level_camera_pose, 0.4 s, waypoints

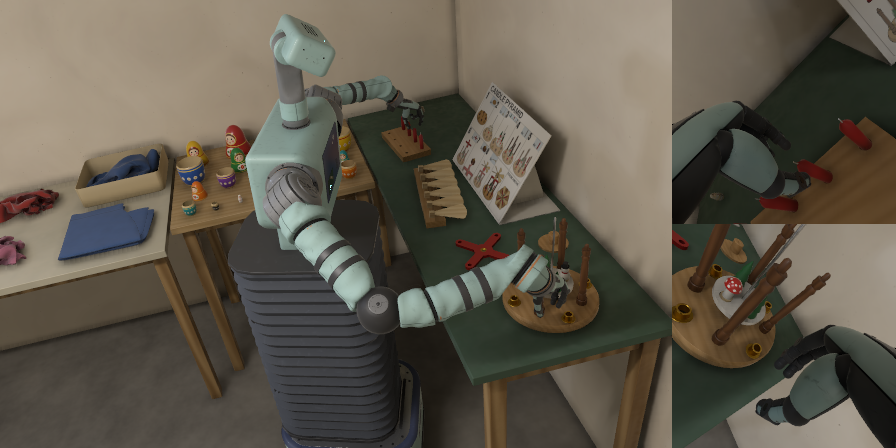R 312 954 953, 0 100 0, 82 0 57, 35, tips 12 15 104, 18 63 106, 4 63 105. L 131 1004 2011, 5 100 1, -96 5 -28, 18, tips 13 -18 105, 13 -61 105, 6 -36 62. Base. Camera 1897, -9 57 82, 99 16 0
R578739488500600500582500557035t500500500i500500500m500500500 L533751753505600501404505472018t500500500i500500500m500500500 B500500500

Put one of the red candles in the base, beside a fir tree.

L533758753505600501404505472008t500493500i500508500
